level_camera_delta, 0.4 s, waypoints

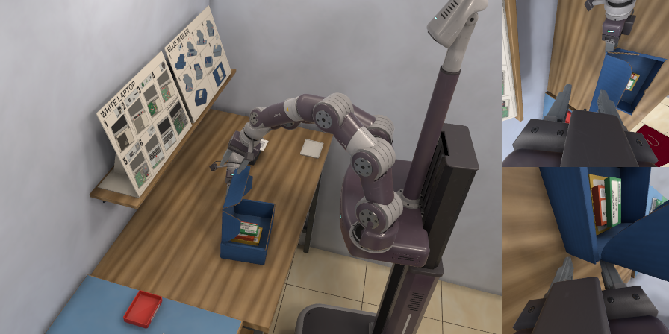R -23 1328 1431, -12 71 -69, -12 -70 -70, 50. L -18 1076 1349, -41 91 6, 90 42 -14, 52. Base. Camera 2174, 3 62 78, 100 -4 0

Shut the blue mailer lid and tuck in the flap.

R500500500 L528534493500500499500 B500500500
